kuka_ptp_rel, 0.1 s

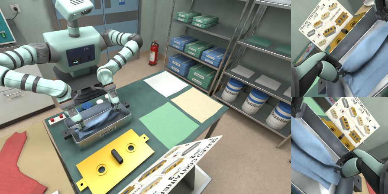R joints 105 75 -98 112 -137 63 -122, 575 -225 895, 1 1 -100, 100 1 1, 0, tips 13 37 102, 18 50 104, 4 49 105. L joints 115 32 -97 93 87 -79 118, 573 -29 895, 1 0 -100, -100 -1 -1, 0, tips 13 -34 103, 17 -46 104, 3 -45 103. Torso joints 171. Base. Camera 1123 -320 1517, -56 52 -65, 64 76 6

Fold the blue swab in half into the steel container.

R: PTP_REL {A1 0.88, A2 0.27, A3 0.02, A4 0.26, A5 0.85, A6 0.87, A7 -1.03}
L: PTP_REL {A1 0.48, A2 0.38, A3 0.18, A4 0.49, A5 0.59, A6 -0.34, A7 0.05}
